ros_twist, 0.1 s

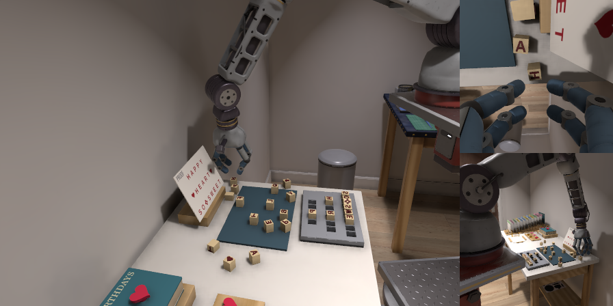R 790 -27 60, -8 -23 -97, 95 -31 0, 25, tips 18 -21 146, 18 20 146, -18 21 146, -18 -21 146. Base. Camera 800 862 491, 0 -92 -40, -100 3 -6

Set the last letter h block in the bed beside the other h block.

twist: {linear: {x: -0.004, y: 0.005, z: -0.066}, angular: {x: 0.05, y: 0.01, z: 0.00}}
gripper: {position: 0.025}
thumb: {thumb_x: 0.000, thumb_y: 0.000, thumb_z: 0.000}
index: {index_x: 0.000, index_y: 0.000, index_z: 0.000}
middle: {middle_x: 0.000, middle_y: 0.000, middle_z: 0.000}
ring: {ring_x: 0.000, ring_y: 0.000, ring_z: 0.000}
cmd_vel: {linear: {x: 0.000, y: 0.000}, angular: {z: 0.00}}
